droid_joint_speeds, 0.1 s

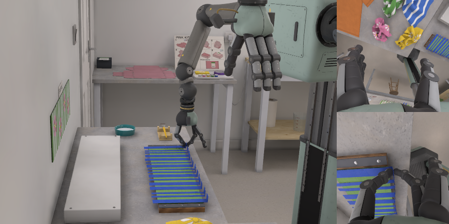R joints 73 87 -130 113 -36 -19 -57, 242 -466 39, 0 0 -100, -95 30 0, 0, tips 0 -9 144, 23 83 143, 0 8 146, -23 79 145. L joints -32 144 27 82 -78 46 -156, 547 423 528, 0 0 -100, 0 -100 0, 126, tips 0 76 145, 23 -74 147, 0 -74 147, -23 -74 147. Torso joints 867. Base. Camera 1093 1246 720, -39 -88 -27, -92 40 3

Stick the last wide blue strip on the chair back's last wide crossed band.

[-0.03, -0.05, -0.01, -0.05, 0.05, 0.01, 0.01, 0.98, 0.000, -0.022, 0.004, 0.000, 0.000, 0.000, 0.000, 0.023, 0.003, 0.000, 0.000, 0.000, 0.00, 0.00, 0.00, 0.00, 0.00, 0.00, 0.00, 0.00, 0.000, 0.000, 0.000, 0.000, 0.000, 0.000, 0.000, 0.000, 0.000, 0.000, 0.000, 0.000, 0.000, 0.000, 0.000, 0.00]
